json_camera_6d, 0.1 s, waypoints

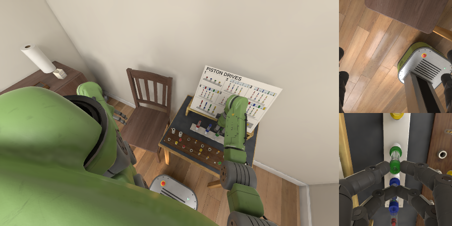R 311 98 783, 0 55 83, -42 76 -50, 9, tips 19 -13 146, 18 12 146, -18 6 145, -18 -4 145. L -338 48 737, 0 55 84, 100 -4 2, 126, tips 18 74 147, 18 -74 147, -18 -74 147, -18 74 147. Base. Camera 827, 0 -55 -84
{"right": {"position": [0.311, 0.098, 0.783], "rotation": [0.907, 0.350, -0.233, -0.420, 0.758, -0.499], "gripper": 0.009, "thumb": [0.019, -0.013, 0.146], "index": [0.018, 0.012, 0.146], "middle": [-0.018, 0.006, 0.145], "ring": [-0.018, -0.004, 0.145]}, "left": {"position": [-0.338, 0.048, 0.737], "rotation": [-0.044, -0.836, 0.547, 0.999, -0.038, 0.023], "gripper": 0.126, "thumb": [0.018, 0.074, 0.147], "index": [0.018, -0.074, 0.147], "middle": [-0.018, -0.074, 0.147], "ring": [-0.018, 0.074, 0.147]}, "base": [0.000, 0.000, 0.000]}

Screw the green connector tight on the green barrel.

{"right": {"position": [0.314, 0.095, 0.785], "rotation": [0.738, 0.562, -0.373, -0.674, 0.616, -0.407], "gripper": 0.000, "thumb": [0.019, 0.005, 0.138], "index": [0.018, -0.013, 0.133], "middle": [-0.018, -0.017, 0.132], "ring": [-0.018, 0.018, 0.132]}, "left": {"position": [-0.338, 0.048, 0.737], "rotation": [-0.035, -0.836, 0.548, 0.999, -0.028, 0.022], "gripper": 0.126, "thumb": [0.018, 0.074, 0.147], "index": [0.018, -0.074, 0.147], "middle": [-0.018, -0.074, 0.147], "ring": [-0.018, 0.074, 0.147]}, "base": [-0.001, 0.000, 0.000]}
